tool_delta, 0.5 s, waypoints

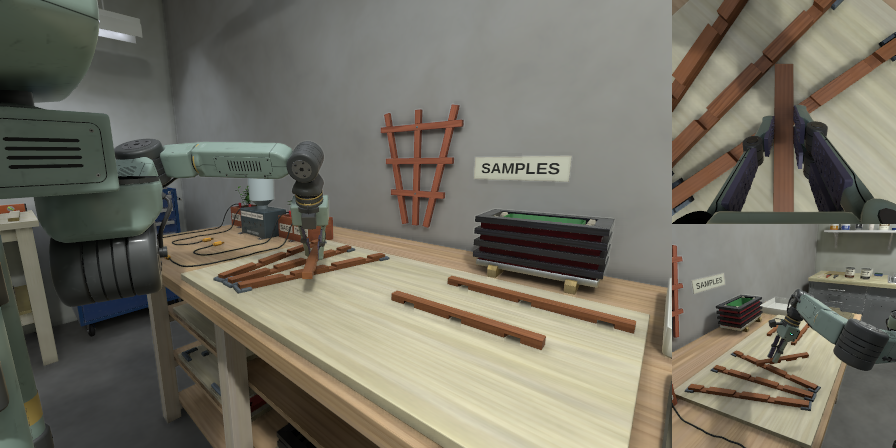R -60 225 818, 2 90 44, 100 0 -4, 21. Base. Camera 311, 0 19 98, 100 2 0

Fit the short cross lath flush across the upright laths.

R522399511529499439479 B500500500
